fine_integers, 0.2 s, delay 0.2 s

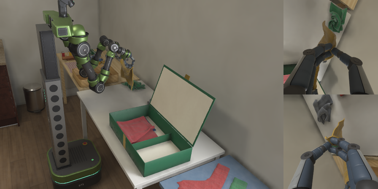R 538 -139 390, 42 0 -91, -88 26 -40, 0, tips 0 -7 145, 12 7 147, -12 -1 140. L 536 99 388, 42 0 -91, 88 25 40, 0, tips 0 10 145, 12 -4 146, -12 -4 146. Base. Camera -331 -1954 1185, 42 77 -47, 89 -46 5
53753,-13929,38962,-16830,22066,-3662,0,0,-714,14483,1152,731,14664,-1152,-50,14042,53564,9904,38788,16994,21972,3727,0,0,1008,14456,1151,-427,14641,-1152,-374,14649,0,0,0

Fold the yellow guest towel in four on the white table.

50873,-14128,37684,-17123,22472,-3178,0,0,2113,12639,1152,-1853,13374,-1151,-538,13794,50760,10344,37524,17214,22470,3216,0,0,-1871,12718,1152,1970,13328,-1151,1960,13305,2,-1,0
